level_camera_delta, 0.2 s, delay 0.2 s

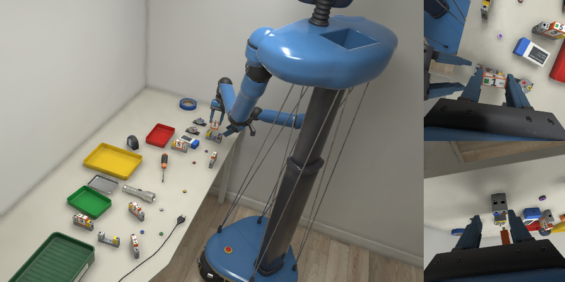R 245 1276 1782, -58 78 24, -33 4 -94, 52. L 170 1219 1784, -11 96 -24, -98 -6 20, 45. Base. Camera 2158, 7 60 79, 99 -12 0

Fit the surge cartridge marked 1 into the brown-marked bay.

R503509489497505508500 L504505504490520495490 B500500500
